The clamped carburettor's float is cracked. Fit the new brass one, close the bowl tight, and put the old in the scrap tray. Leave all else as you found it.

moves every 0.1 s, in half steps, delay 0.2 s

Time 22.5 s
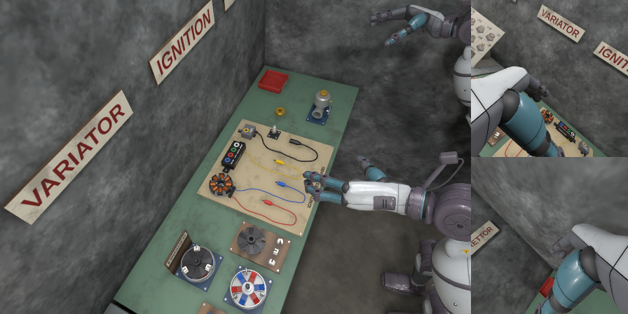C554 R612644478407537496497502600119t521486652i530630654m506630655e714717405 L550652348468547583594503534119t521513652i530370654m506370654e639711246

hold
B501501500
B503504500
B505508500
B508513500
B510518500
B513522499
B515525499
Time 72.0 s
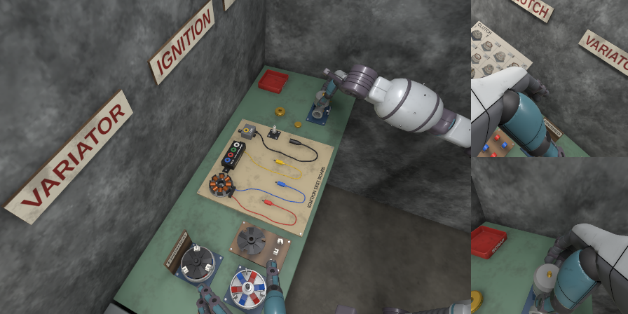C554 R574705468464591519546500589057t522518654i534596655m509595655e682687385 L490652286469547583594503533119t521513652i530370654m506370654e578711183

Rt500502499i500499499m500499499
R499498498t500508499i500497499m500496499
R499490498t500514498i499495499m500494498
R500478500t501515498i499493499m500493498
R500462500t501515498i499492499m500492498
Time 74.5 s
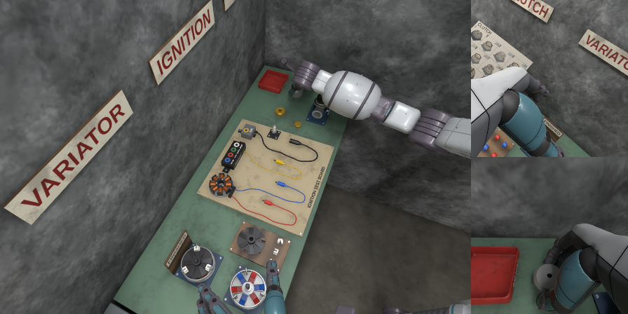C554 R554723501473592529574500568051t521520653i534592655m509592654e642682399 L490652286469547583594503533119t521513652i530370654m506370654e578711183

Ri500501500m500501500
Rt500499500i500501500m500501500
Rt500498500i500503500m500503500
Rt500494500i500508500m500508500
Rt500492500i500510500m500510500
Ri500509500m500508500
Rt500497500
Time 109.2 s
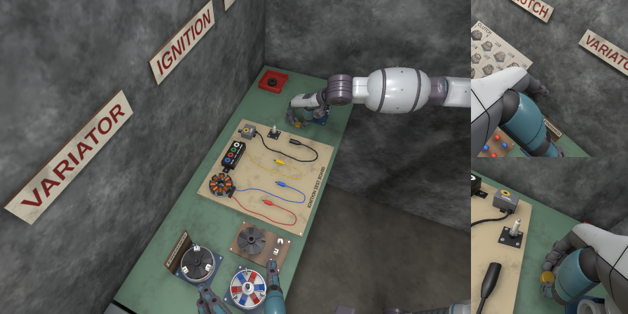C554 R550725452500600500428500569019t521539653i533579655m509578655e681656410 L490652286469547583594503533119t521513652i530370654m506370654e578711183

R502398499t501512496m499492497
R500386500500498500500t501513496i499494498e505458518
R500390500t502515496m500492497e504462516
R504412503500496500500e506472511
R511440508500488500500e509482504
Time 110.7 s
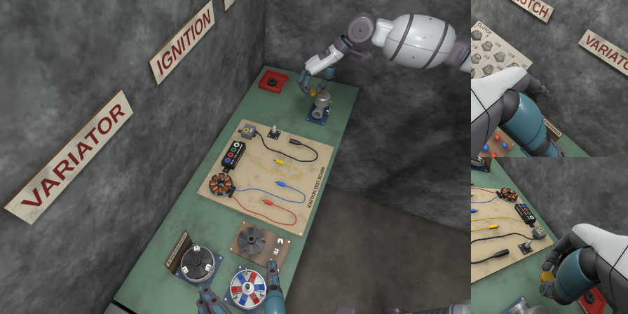C554 R561690460500600501401500485018t522540653i534579654m509578655e686641415 L490652286469547583594503533119t521513652i530370654m506370654e578711183

R530502522501422497500e440444537
R530502522501424497500t500514496m500491496e439428538
R527502520501430497500
R523504517501438497500
R518506513501448497500
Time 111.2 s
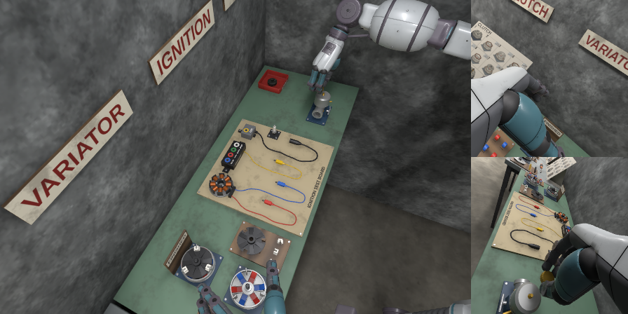C554 R569690466499600500434499425018t522540653i534579654m509578655e673631422 L490652286469547583594503534119t521513652i530370654m506370654e578711183

R516508512501462497500e458436516
R514510509501474497500e471460509
R510516506501486497500e483490502
R506526503e489512501
R504522503e497516499
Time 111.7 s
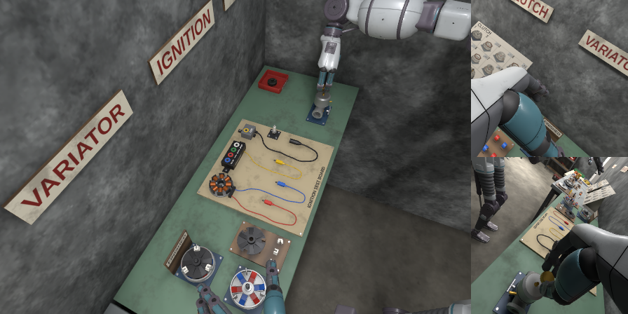C554 R573692469500600500466500406018t522540653i534579654m509577655e661615427 L490652286469547583594503533119t521513652i530370654m506370654e578711183

R503514501500500500500
hold
hold
hold
hold
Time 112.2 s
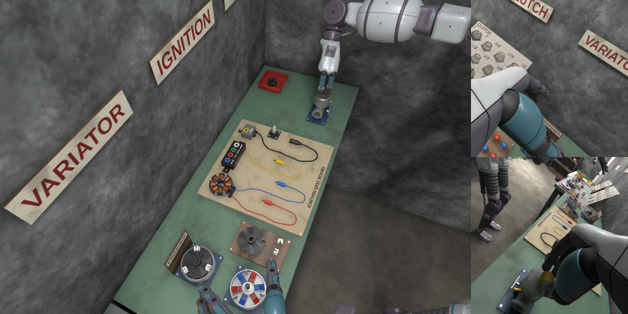C554 R574696470500600500467500406018t522540653i534579654m509577655e660618427 L490652286469547583594503533119t521513652i530370654m506370654e578711183

hold
R500502500
R500504500
R500506500
R500510500
R502512499
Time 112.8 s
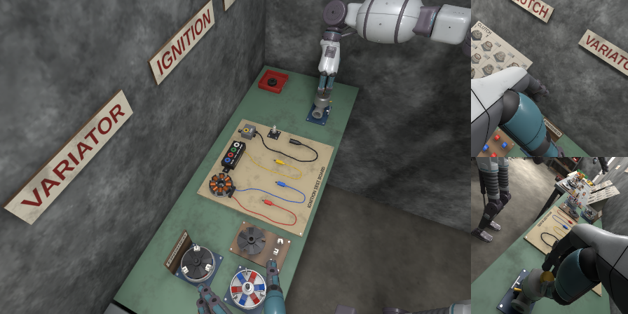C554 R574696470500600500467500406018t522540653i534579654m509577655e660618427 L490652286469547583594503533119t521513652i530370654m506370654e578711183

R502512499
hold
hold
hold
R498502501500510500500m499491496e509496500
R497502499500520500500t500516495i499493498e522502495
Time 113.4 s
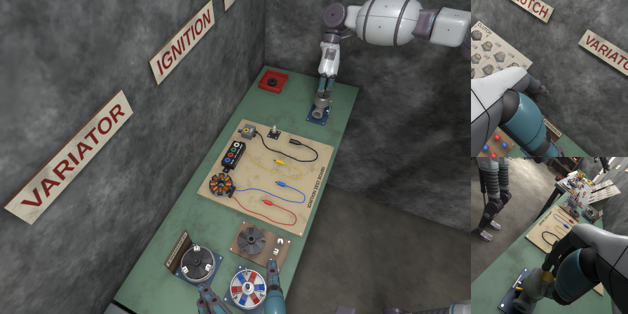C554 R574698469500600500467500406018t522539653i534579654m509577654e660620427 L490652286469547583594503533119t521513652i530370654m506370654e578711183

R499502498500526500500
R500502500498526501500e529522491
R500502500498526501500e532540487
R497502499500536500500e540568478
R499502498500556500500e558592464
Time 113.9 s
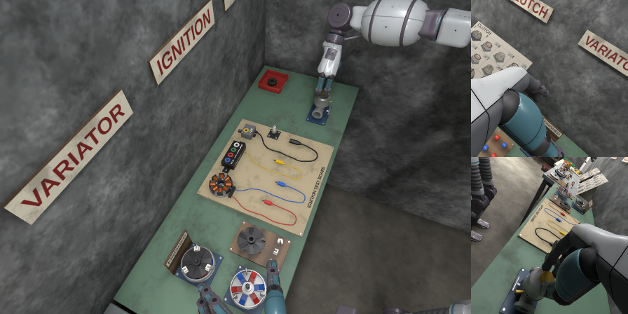C554 R574698469500600500452500412018t522539653i534578654m509576654e665621426 L490651286469547583594503533119t521513652i530370654m506370654e578711183

R500502500498572501500
R502502499498584501500
R500502500498592501500
R500500500498594501500
R500500500499590503500
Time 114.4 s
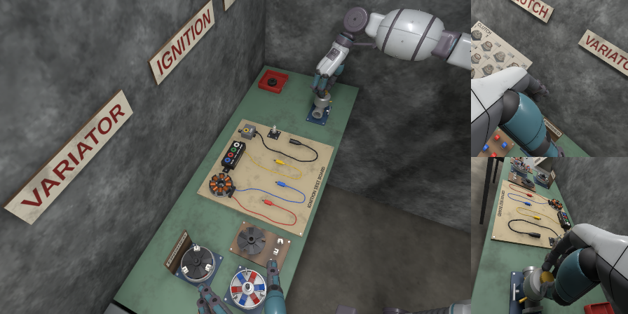C554 R574698469501600500414501448018t521538653i534577654m509576653e680639417 L490652286469547583594503533119t521513652i530370654m506370654e579711182

R499502498501586502500e553544455
R499502498501584502500e531568452
R497502499498582501500
R497502499498582501500e507544471
R497504499500584500500
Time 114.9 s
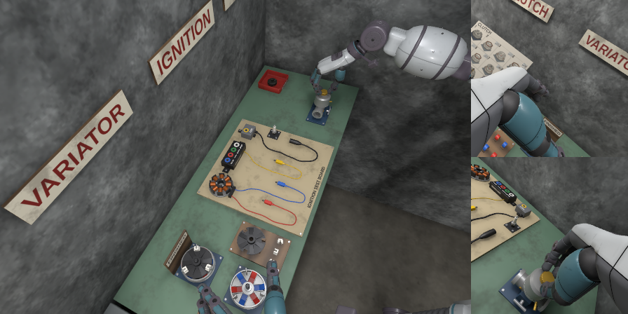C554 R574698469501600500403501526018t521539653i534578654m508576653e695652406 L490652286469547583594502533119t521513652i530370654m506370654e578711183

R497504499502588499500
R497506499499592498500
R496506502499598498500
R496506502499598498500t503517495
R496506502500588496500
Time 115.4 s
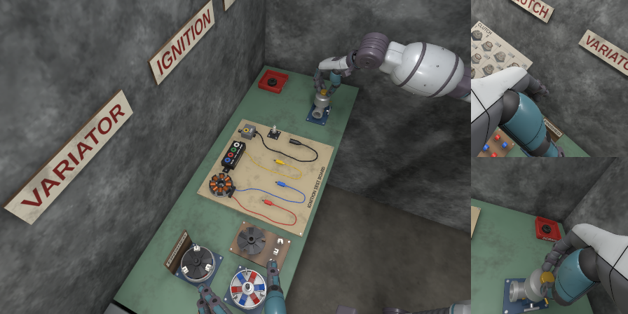C554 R574698469499600499450500587018t521539653i534577654m508576653e692662402 L490652286469547583594503534119t521513652i530370654m506370654e578711183

R496506502500564496500t502510498i500497500m500496499
R497506504501534497500t500501500i500499500m500499500
R499506503499498498500t500499500i500501500m500501500
R501504502499460498500i500502500e537484496
R500504500500430500500i500502500m500501500
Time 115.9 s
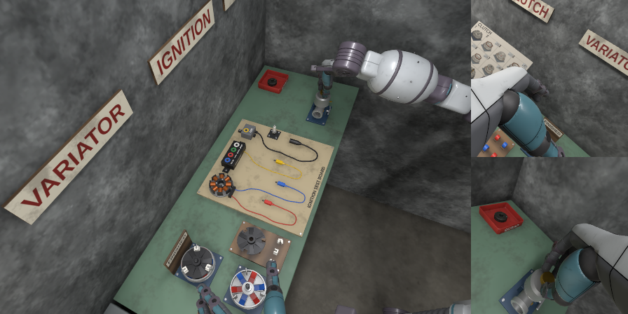C554 R573698469499600501513499599019t520537654i534577654m508576653e678666405 L490652286469547583594503534119t521513652i530370654m506370654e578711183

R502500499503408501500t500500499i500502500m500501500
R503498501503400501500t500497499i500505500m500505500e569472485
R503496501501404502500t500493499i500507500m500509500
R501496502499408503500t501494500
R499498503500414504500t501497501m501504501
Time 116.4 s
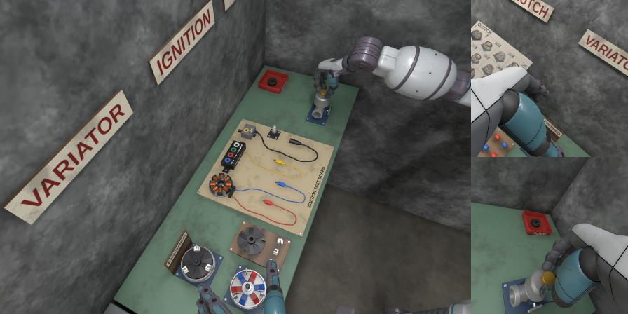C554 R573698469501600500453500588024t521535653i534580654m508579653e691661402 L490652286469546583594503533119t521513652i530370654m506370654e578711183

R499498503502418504500i500500501m501500501e511450521
R501498502501420502500t500501500i500500501
R501498502501420502500
R501500502499420503500
R497500504498416501500
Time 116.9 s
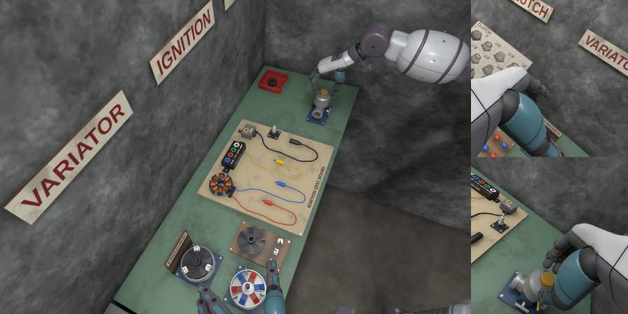C554 R574698469501600501405500530036t521529654i534586655m509586654e696650406 L490651286469546583594503533119t521513652i530370654m506370654e578711183

R496500502500410500500
R496500502500406500500t500502500i500497500m500498500e423450551
R498500501500410500500t500505500i500494500m500495500
R498498501500416500500i500494500m500495500e421432547
R497496499500424500500t500504500i500494500m500495500
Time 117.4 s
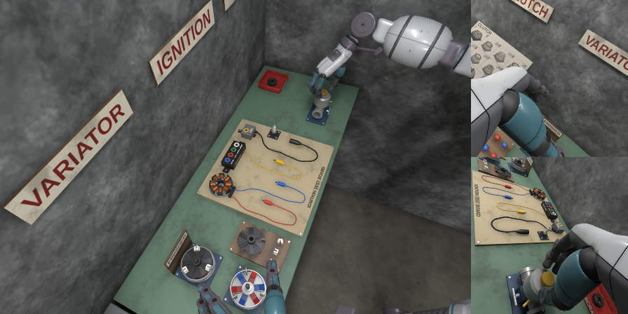C554 R574699469500600501411500454034t521530653i534585655m509585655e682643415 L490652286469547583594503534119t521513652i530370654m506370654e578711183

R498496501500440500500t500504500i500494500m500495500e437438531
R499498503502456499500t500499500i500494500m500495500e453444523
R501498502502464499500i500498500m500495500
R501498502500468500500m500495500
R503500501499480498500i499498499m500494500e476492506
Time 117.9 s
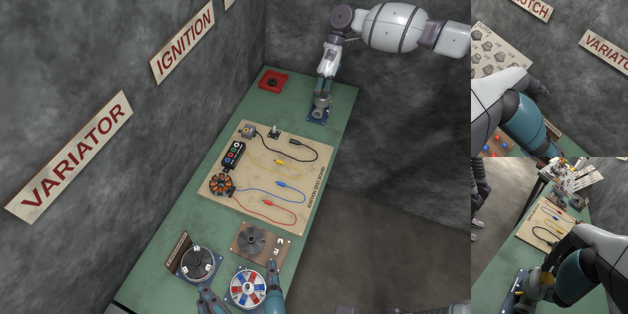C554 R574699469499600500453500412022t522535654i534577656m509577655e666628425 L490652286469547583594503534119t521513652i530370654m506370654e578711183

R501500502t500506499i499494498m500498499
Rt501512497i499490497m499496497
Rt501517496i498488497m499494496
R503500501500504500500t502516496i498488497m499493497
R501500502500518500500e518512495
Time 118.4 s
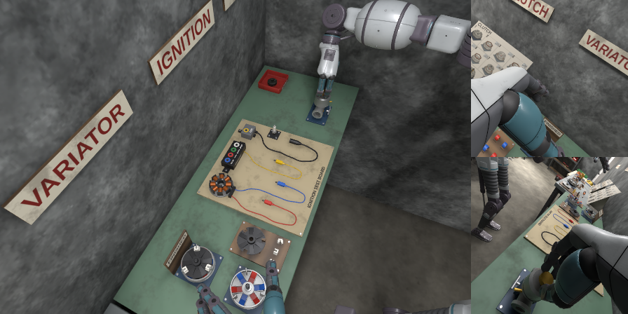C554 R573698469500600500466500406019t521535653i534577655m509574654e661625426 L490652286469547583594503533119t521513652i530370654m506370654e578711183

R501500502500530500500e532532487
R503500501500538500500e540552481
R503502501498548501500e545578469
R504500500498566501500e560590459
R505500502498580501500
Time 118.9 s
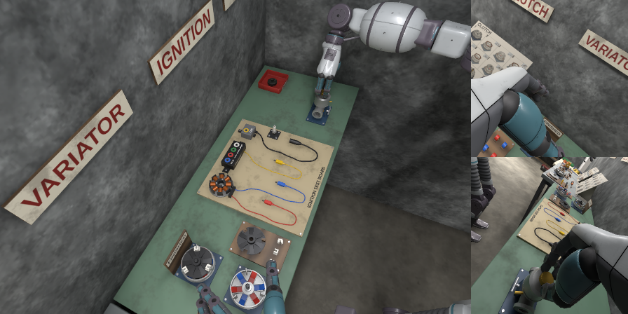C554 R573699469500600500450500413017t520536653i535576656m508573654e666631424 L490652286469547583594503533119t521513652i530370654m506370654e578711183

R507500501499590498500
R506500499500596500500
R504500500498596501500
R506500499499594503500e559556445
R504502498498590501500t505514496i497488495m500494497e545554448
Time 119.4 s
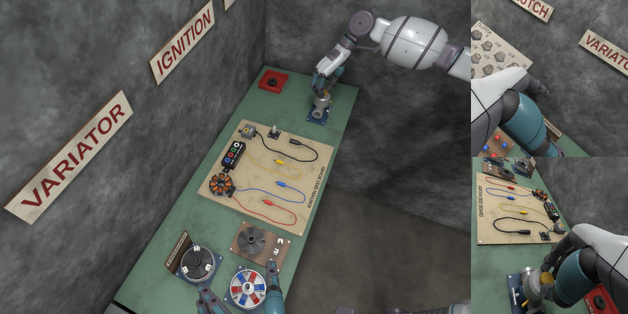C554 R573699469501600500405501468017t520537653i535576656m508573654e683649412 L490652286469547583594503533119t521513652i530370654m506370654e578711183

R504502498500588500500
R503502496500586500500
R503502496500584500500
R501502497500586500500e488538482
R498502496499590498500t502514497i498486496m500495499
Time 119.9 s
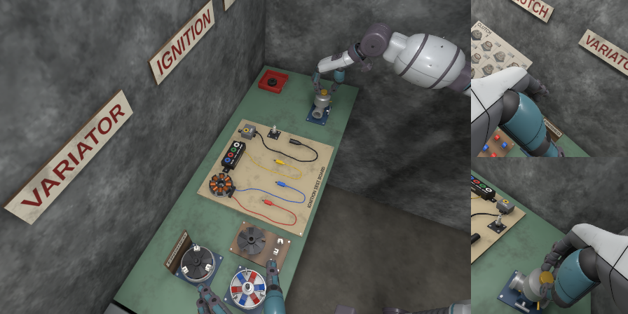C554 R574699469501600500412501547017t521537653i534577655m508573654e694660402 L490652286469547583594503533119t521513652i530370654m506370654e578711183

R498504496499598498500
R499504498499602498500
R497504499499594498500
R497504499501578497500t503512497i498491497m500497499
R497504499501546497500t501504499i499497499m500499500
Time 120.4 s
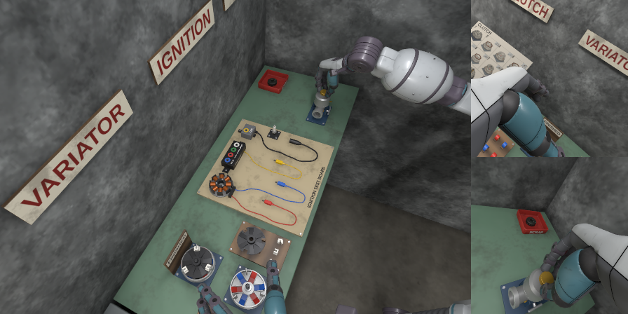C554 R574698469499600499476500597017t521536653i535576655m509573654e685669400 L490652286469547583594503533119t521513652i530370654m506370654e578711183

R497504499501514497500t501500500i500501500m500501500
R497502499499474498500i500502500
R499502498500440500500t501500500i500502500m500501500
R500500500501414502500t501500500m500501500e575476487
R502498499501400502500t500498500i500503500m500503500
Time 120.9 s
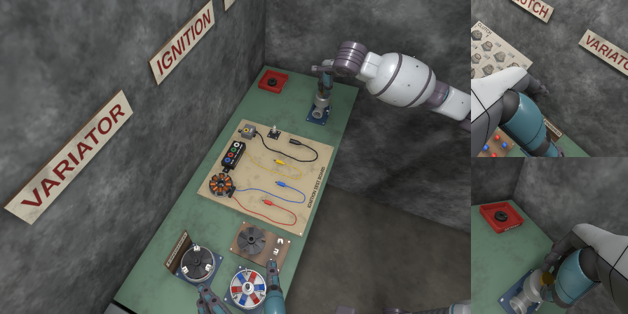C554 R574698469500600500506500600020t520534653i535577655m508574654e677671401 L490652286469547583594503533119t521513652i530370654m506370654e578711183

R500496500502398504500t500493500i500509500m500510500
R500496500502404504500t501493500i499511499m500513500
R501498502502410504500t501497500i499506499m501510500
R501498502500414504500t501501500i499501500m501503500
R501498502499416503500i500498500m500499500
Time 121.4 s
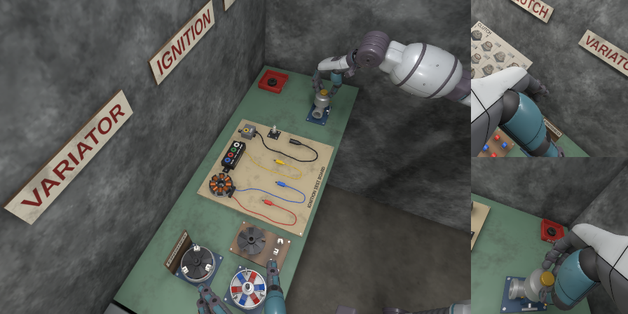C554 R574698469501600500429501570035t521529653i535586655m508584654e693663400 L490651286469546583594503533119t521513652i530370654m506370654e578711183

R501500502499416503500m500498500
R499500503498416501500i500499500
R499500503500414500500
R498500501500406500500
R497500499500404500500t500503500i500498500m500498500
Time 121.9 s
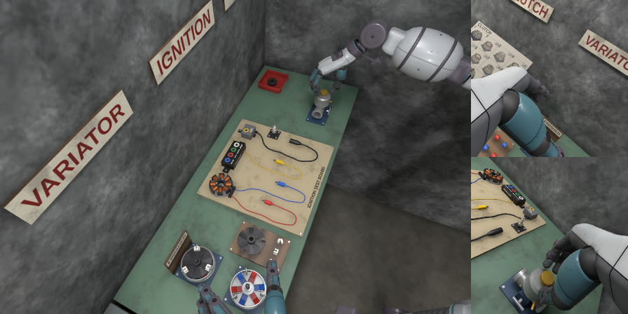C554 R574699469500600501400500500036t521530653i534586655m509586654e690654407 L490652286469547583594503533119t521513652i530370654m506370654e578711183

R497498499500408500500t500505500i500495500m500495500e421432556
R498500501499412498500t500505500i500495500
R500498500501422497500t500505500i500495500m500495500
R500498500501436497500t500504500i500495500m500495500e436440532
R500498500499446498500t499500500i500495500m500495500e444444526
